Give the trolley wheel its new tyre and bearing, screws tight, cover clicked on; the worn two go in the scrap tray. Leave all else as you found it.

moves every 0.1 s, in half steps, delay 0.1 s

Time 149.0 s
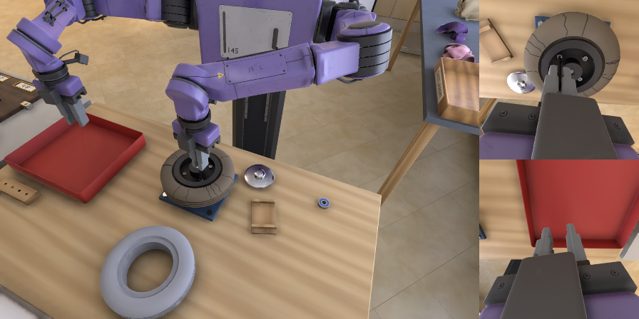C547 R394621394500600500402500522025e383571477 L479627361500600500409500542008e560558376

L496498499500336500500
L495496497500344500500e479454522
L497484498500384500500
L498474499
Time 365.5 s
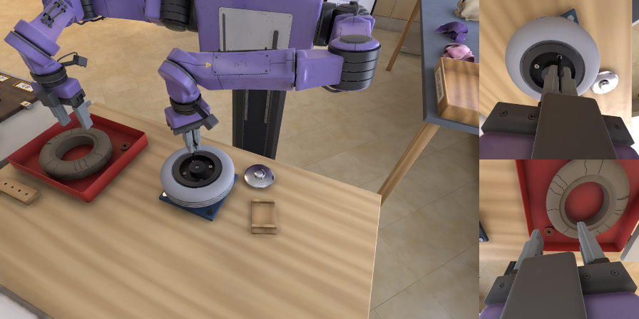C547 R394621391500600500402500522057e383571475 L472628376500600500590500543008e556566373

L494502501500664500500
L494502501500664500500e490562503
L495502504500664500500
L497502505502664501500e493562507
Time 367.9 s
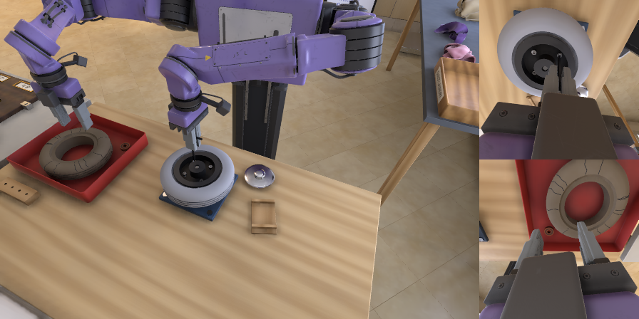C547 R394621391500600500402500522057e383571475 L473626377499600500535500594008e556556375

L499498504501336498500
L497498505500336500500e478442534
L495498504500336500500
L496500502500336500500e474444540
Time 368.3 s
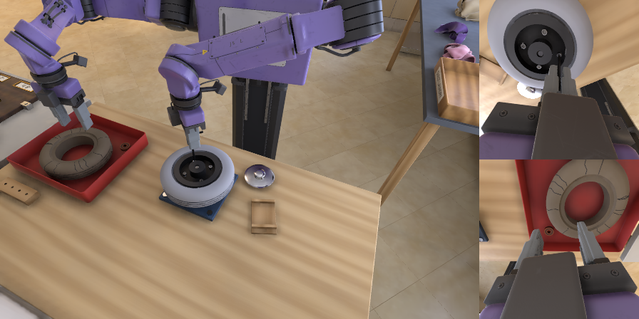C547 R394621391500600500402500522057e383571475 L473626378500600500449500586008e553546380

L494500501500336500500
L496500499500336500500e468448548
L496498499500336500500
L495498497500344500500e468458551
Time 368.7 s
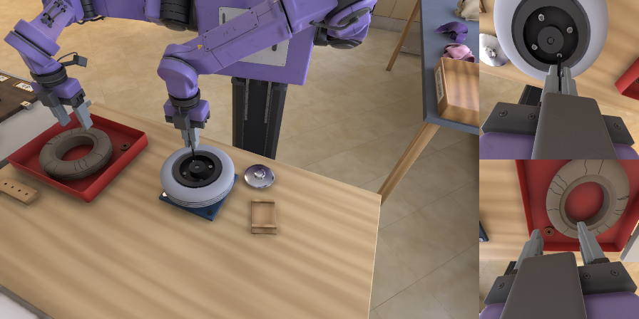C547 R394621391500600500402500522057e383571475 L472626378500600500401500514008e548537387

L497498498499384502500
hold
hold
L501500498500490500500
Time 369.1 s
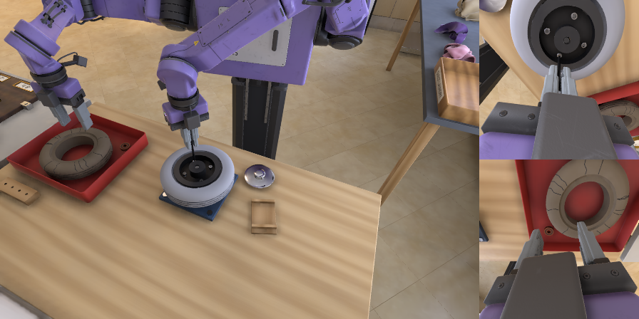C547 R393621391500600500402500522057e383571475 L471626378500600500415500448008e544531394

hold
hold
hold
L500508500
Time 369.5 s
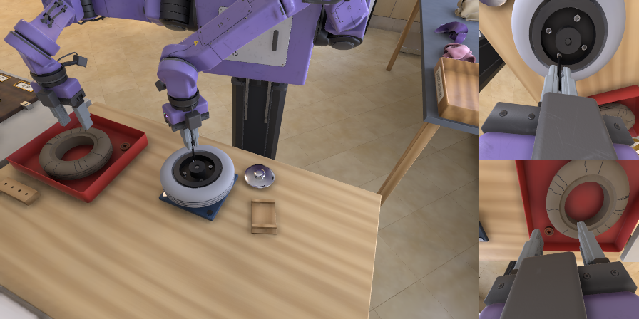C547 R394621391500600500402500522057e383571475 L471626378500600500417500444008e543531394

L500516500
L500516500
hold
hold
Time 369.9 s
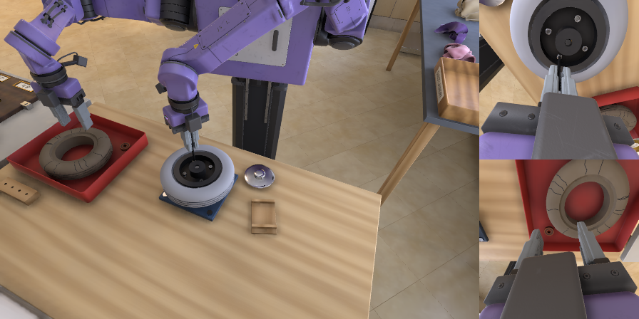C547 R394621391500600500402500522057e383571475 L471628378500600500417500444008e543532394

hold
L503500502500550500500e515514479
L505500503500600500500
L506498502500640500500e536540450
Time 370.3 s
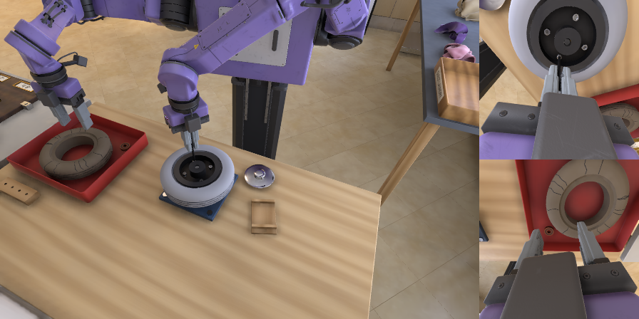C547 R393621391500600500402500522057e383571475 L471628378500600500411500454008e543532393

L507498500500654500500
L506498499500660500500e536554447
L507498497500662500500
L505498496500664500500e531560453
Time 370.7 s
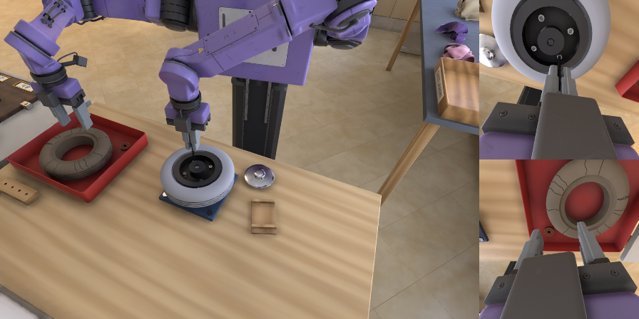C547 R394621391500600500402500522057e383571475 L472628378500600500406500535008e548538386

L505500496500662500500
L503500495500662500500e524564463
L503500495500664500500
L502500494500664500500e518568471
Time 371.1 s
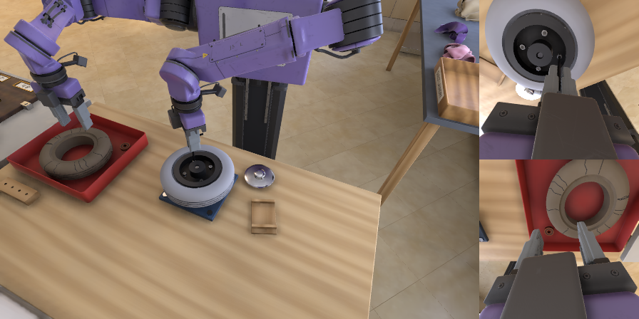C547 R394621391500600500402500522057e383571475 L473628378500600500468500595008e553548379

L500500493500664500500
L499500494500664500500e510570480
L497500493499664502500
L496502495499664502500e505568486
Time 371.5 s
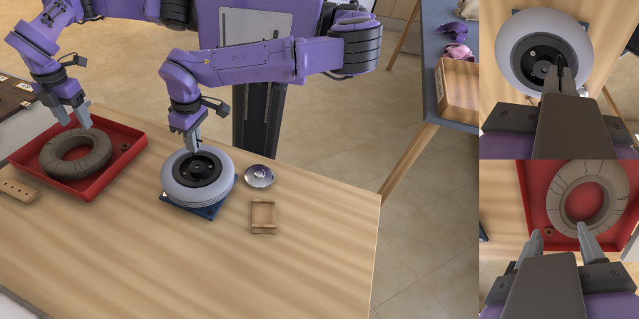C547 R393621391500600500402500522057e383571475 L473628377500600500554499584008e555558375

L495502497499664502500
L494502498500664500500e502562494
L494502498500664500500
Re498502499 L494502501500664500500e496562499
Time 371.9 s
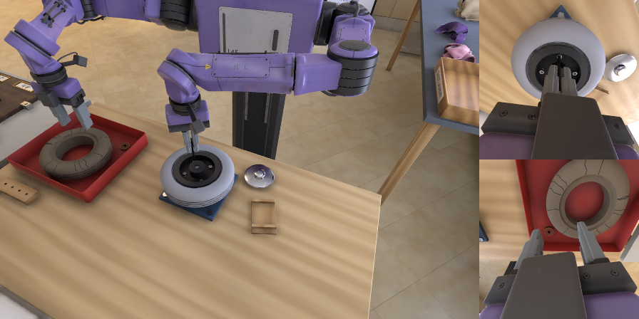C547 R394621391500600500402500522057e383571475 L472628376500600500599500511008e556567373

L493502503500664500500
L495500504502664501500e495564504
L497500505500664500500
L498500506500664500500e494562508
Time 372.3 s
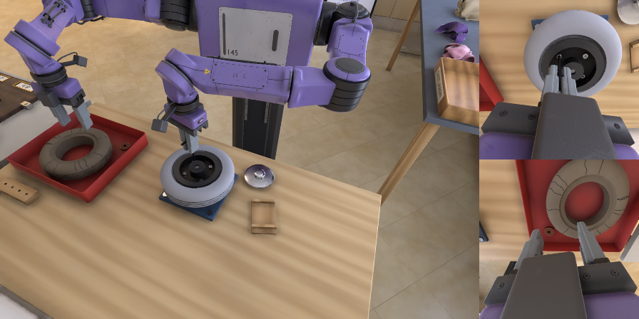C547 R394621391500600500402500522057e383571475 L471628376500600500571500430008e555577373

L497500508500656500500
L498494506500614500500
L500488503500558500500
L500486500500480500500e504488498
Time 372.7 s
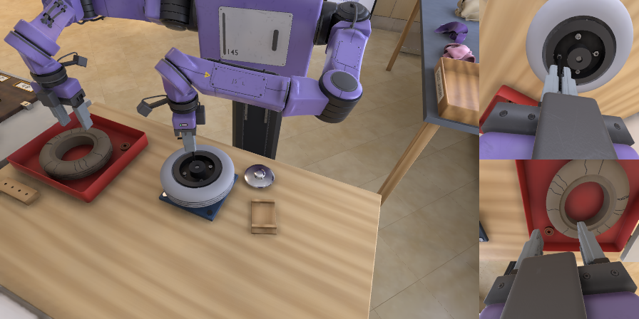C547 R394621391500600500402500522057e383571475 L471628377500600500503500400008e554585374

L502490497500414500500e505466493
L503496495500368500500e507456493
L502498494500348500500
L503498495502340501500e510444493
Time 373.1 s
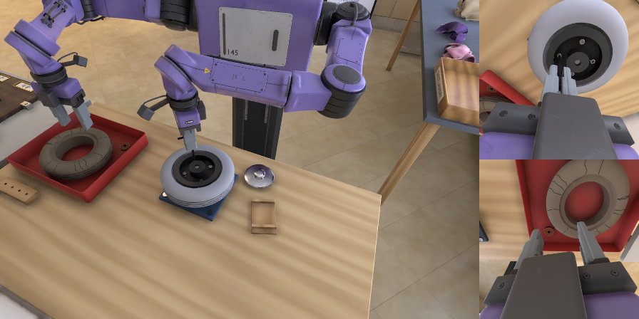C547 R394621391500600500402500522057e383571475 L471626377500600500544500410008e554581374

L505500496502338501500
L507500497500336500500e508442499
L507498497500336500500
L507498500500336500500e505442503
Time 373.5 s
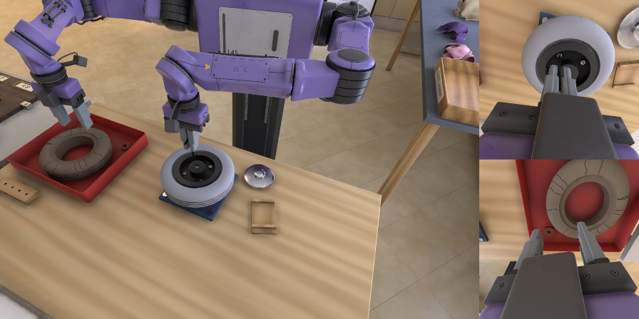C547 R394621391500600500402500522057e383571475 L472626376500600500597500477008e556572373

L506498502500336500500
L506500502500336500500e501444508
L505500503500336500500
L505500503500336500500e494440515
